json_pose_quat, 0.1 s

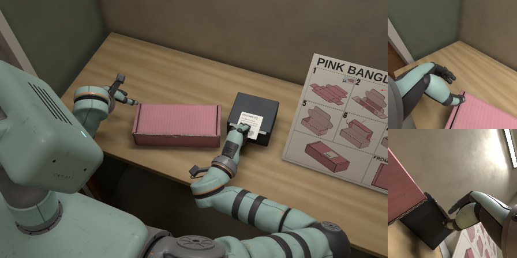R 518 -188 858, 80 -22 -56, 58 3 82, 8, tips 13 25 105, 13 53 105, 5 37 62. L 488 142 888, 52 -43 -73, -36 -89 27, 40, tips 13 -13 105, 18 -66 105, 4 -66 105. Base. Camera -44 -327 1743, 49 26 -83, 40 -92 -5
{"right": {"position": [0.518, -0.188, 0.858], "rotation": [0.398, 0.650, 0.597, 0.252], "gripper": 0.008, "thumb": [0.013, 0.025, 0.105], "index": [0.013, 0.053, 0.105], "middle": [0.005, 0.037, 0.062]}, "left": {"position": [0.488, 0.142, 0.888], "rotation": [0.191, 0.922, -0.130, 0.311], "gripper": 0.040, "thumb": [0.013, -0.013, 0.105], "index": [0.018, -0.066, 0.105], "middle": [0.004, -0.066, 0.105]}, "base": [0.000, 0.000, 0.000]}

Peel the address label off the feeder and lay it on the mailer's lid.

{"right": {"position": [0.517, -0.188, 0.858], "gripper": 0.002, "thumb": [0.013, 0.031, 0.105], "index": [0.013, 0.048, 0.105]}, "left": {"thumb": [0.012, -0.013, 0.105], "index": [0.018, -0.065, 0.105]}}
